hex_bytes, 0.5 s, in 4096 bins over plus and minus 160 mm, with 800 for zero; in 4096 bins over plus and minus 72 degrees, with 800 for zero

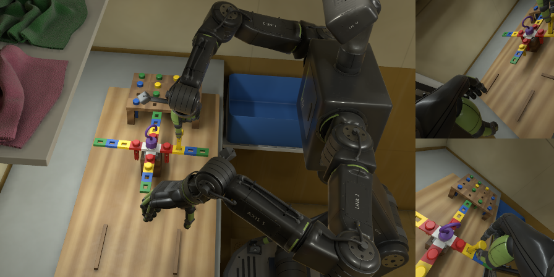R -22 973 1096, -2 100 1, 7 -1 100, 8, tips 15 29 124, 16 60 126, 7 45 63, -10 42 56, -22 42 51. L -27 931 750, 0 100 -2, 89 -1 -46, 66, tips 15 -6 124, 21 -87 125, 4 -87 125, -13 -87 121, -27 -87 110. Base. Camera 1161, 4 67 74, 100 -6 0

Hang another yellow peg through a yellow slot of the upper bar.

7FD7FB84B7FE7FD802FFF8177F97FC800800800800800800800800800800800800800800800800800800500800800800800800800800800800800800800800800800800800800
